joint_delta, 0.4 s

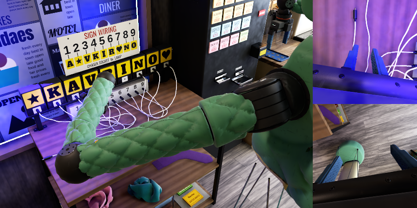R joints 83 82 -70 135 -81 100 -126, 507 -401 366, 0 0 -100, 0 -100 0, 110. L joints 52 64 -60 104 52 -102 118, 733 530 127, 4 41 -91, 99 -11 0, 30. Torso joints 717. Base. Camera -305 800 928, 71 -42 -57, -53 -85 -2

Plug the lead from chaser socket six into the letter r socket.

R500499500499500500500500 L458551504462517543550500 B500500500
